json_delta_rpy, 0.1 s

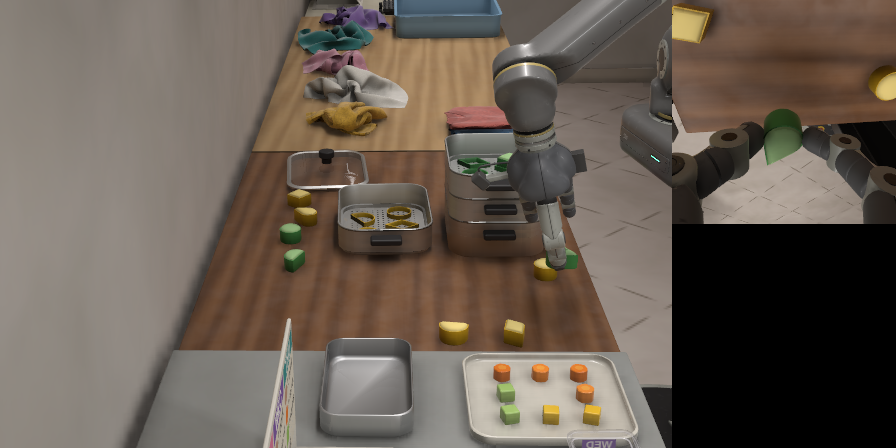R 414 288 120, -24 -4 -97, -26 -96 10, 28, tips 0 -27 176, 30 110 168, 0 24 178, -30 108 169. Base. Camera 972 1703 788, -14 -91 -39, -99 16 -2

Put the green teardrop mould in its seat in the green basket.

{"arm": {"position": {"x": -2.2, "y": -23.5, "z": 13.8}, "rotation": {"roll": -0.5, "pitch": -0.3, "yaw": -5.2}, "grip": 0.09, "index": {"index_x": 0.0, "index_y": -4.4, "index_z": 1.5}}}
